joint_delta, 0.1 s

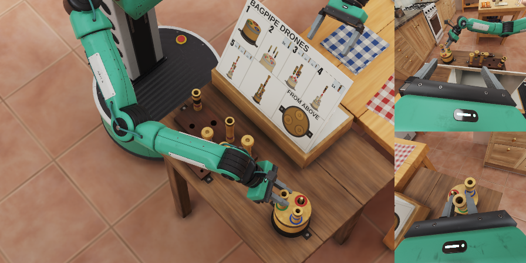R joints 60 20 -33 61 -129 62 -13, 887 -198 171, 64 37 -68, 50 -86 0, 27. L joints 62 32 -27 86 101 -80 126, 693 154 380, 18 -89 -42, -96 -8 -25, 110. Torso joints 566. Camera 1273 -771 1952, -36 27 -89, 68 74 -5

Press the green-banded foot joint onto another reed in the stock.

R502500500500501503500510 L499500500500500500499500
